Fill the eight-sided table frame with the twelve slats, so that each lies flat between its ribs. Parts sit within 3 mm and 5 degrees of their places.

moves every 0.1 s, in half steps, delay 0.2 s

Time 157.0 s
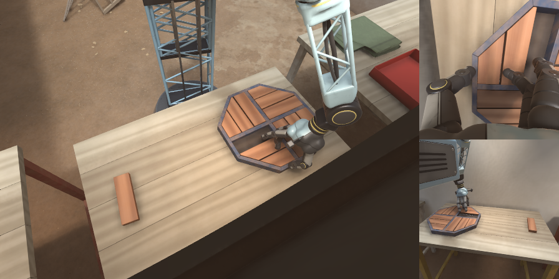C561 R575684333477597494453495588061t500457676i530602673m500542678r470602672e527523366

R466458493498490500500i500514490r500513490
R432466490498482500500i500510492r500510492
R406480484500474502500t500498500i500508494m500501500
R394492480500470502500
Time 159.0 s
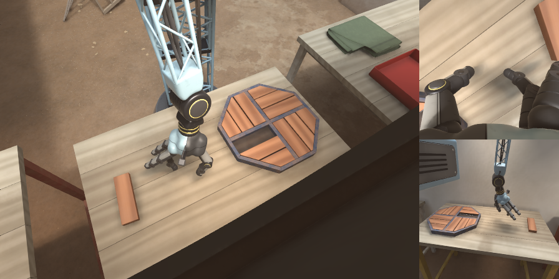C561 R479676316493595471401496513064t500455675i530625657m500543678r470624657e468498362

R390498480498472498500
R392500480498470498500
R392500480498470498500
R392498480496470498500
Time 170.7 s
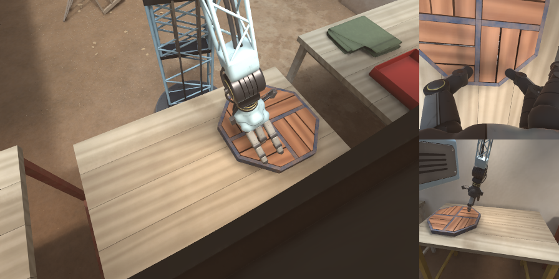C561 R542663352526596511548497412077t500449676i530624657m500549678r470624657e483488366

R547422541512500484500t500487500m500512500
R551426543514498482500t500487500m500512500
R553426543514498482500t500487500m500512500
R551428543512500482500t500486500m500512500
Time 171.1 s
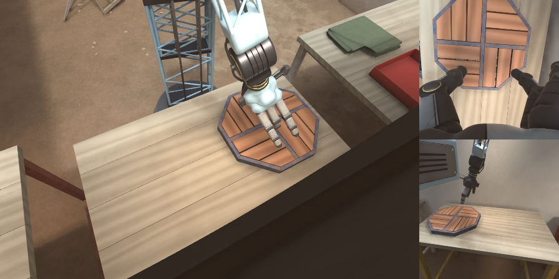C561 R551645359535592517548498412105t500435676i530624657m500564678r470625657e474480370

R549430543512500482500t500489500m500512500
R547434541512500482500t500487500m500512500
R539448529510500486500t500490501m500511500
R526462521508500490500t500499501m500496500
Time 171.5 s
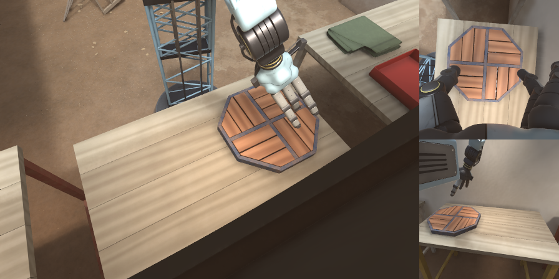C561 R562630369545586524548499412134t500421676i530624657m500579678r470625657e465476373

R514482512t500502500m500496500
R506494504502500496500t500500499m500498500
Rt500494499m500507500
Rt500490499m500510499
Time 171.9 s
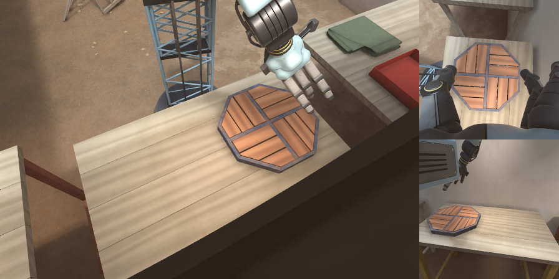C561 R567624373550582527548500412139t500417677i530624657m500579678r470625657e462476373

Rt500493500
Rt500496500m500504500
hold
hold
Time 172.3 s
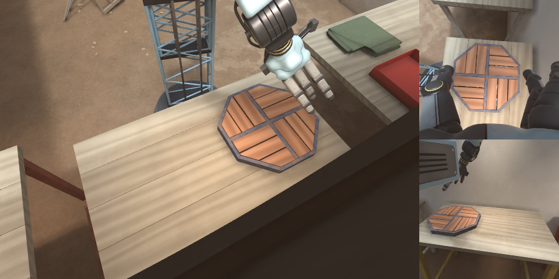C561 R567624372550582527548500412152t500408676i530624657m500589678r470625657e461477373

hold
hold
hold
hold
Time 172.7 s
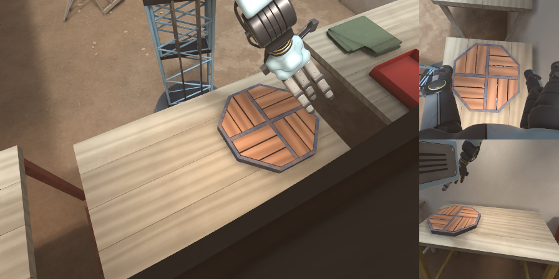C561 R567624372550582527548500412152t500407676i530624657m500591678r470625657e461477373

hold
hold
hold
hold
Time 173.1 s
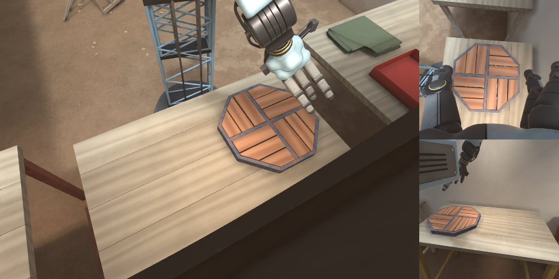C561 R567624372550582527548500412152t500407676i530624657m500591678r470625657e461477373

done
